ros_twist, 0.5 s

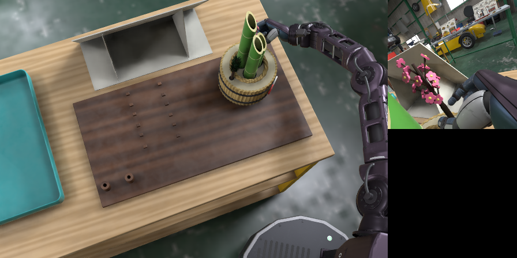R 415 -640 163, 75 55 -37, 58 -81 -3, 12, tips 13 22 104, 13 56 105, 5 37 56, -9 35 49, -18 34 45. Base. Camera 457 68 1354, 6 -31 -95, -98 -21 1

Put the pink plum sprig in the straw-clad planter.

twist: {linear: {x: -0.065, y: -0.048, z: 0.024}, angular: {x: 0.00, y: 0.00, z: 0.00}}
gripper: {position: 0.040}
thumb: {thumb_x: 0.000, thumb_y: -0.047, thumb_z: 0.000}
index: {index_x: 0.001, index_y: 0.048, index_z: 0.000}
middle: {middle_x: 0.000, middle_y: 0.000, middle_z: 0.006}
ring: {ring_x: 0.000, ring_y: -0.001, ring_z: 0.005}
little: {little_x: 0.001, little_y: -0.001, little_z: 0.002}
cmd_vel: {linear: {x: 0.000, y: 0.000}, angular: {z: 0.000}}
